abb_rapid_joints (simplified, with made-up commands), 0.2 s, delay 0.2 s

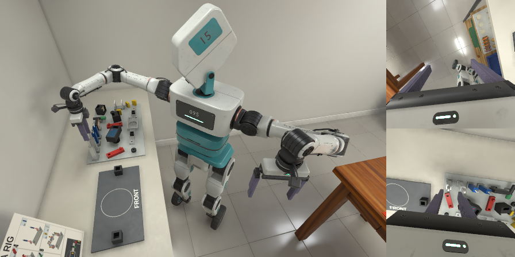R joints 131 84 -125 95 -86 96 -125, 390 -520 199, 0 0 -100, -71 -70 0, 46. L joints 168 79 -136 112 -66 115 -119, 315 415 349, 0 0 -100, 48 -88 0, 128. Torso joints 400. Base. Camera 794 358 989, -65 -36 -67, -52 85 4
T_ROB_R: MoveAbsJ [131.2,84.5,-125.0,94.9,-86.1,95.7,-125.3], v10, fine, tool0;
T_ROB_R: g_MoveTo 45.9;
T_ROB_L: MoveAbsJ [168.5,78.9,-135.7,111.5,-66.1,115.0,-119.1], v10, fine, tool0;
T_ROB_L: g_MoveTo 128.0;
Set_torso [400.2];
Set_base [0.0,0.0,0.0];

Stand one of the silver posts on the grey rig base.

T_ROB_R: MoveAbsJ [129.7,83.9,-125.5,93.9,-85.3,93.7,-126.3], v30, fine, tool0;
T_ROB_L: MoveAbsJ [168.4,78.8,-135.8,111.5,-66.0,114.9,-119.1], v10, fine, tool0;
Set_base [-0.4,0.0,0.0];
